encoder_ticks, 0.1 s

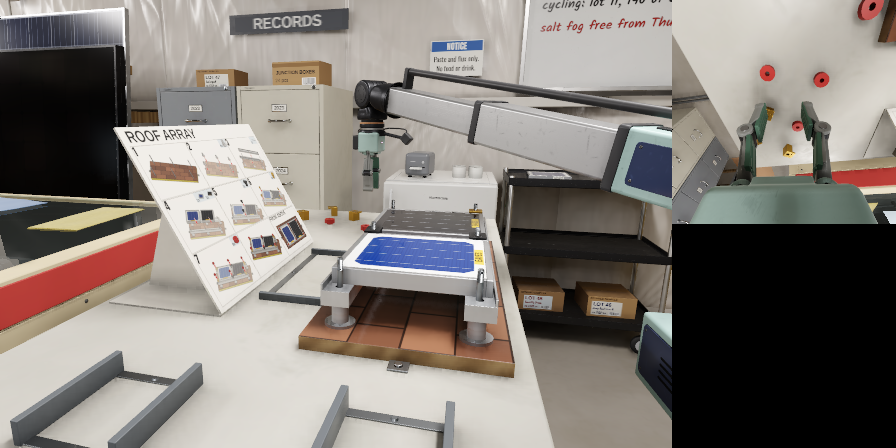R joints -43 100 249 249 0 -100 -37, 735 645 988, 0 0 -100, -99 16 0, 44. Torso joints 557. Base. Camera -477 494 1157, 96 19 -22, 20 -98 0
1555,3187,249,249,2048,906,1624,44,557,0,0,2048

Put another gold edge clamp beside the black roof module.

1553,3160,272,272,2048,936,1803,44,557,0,0,2048
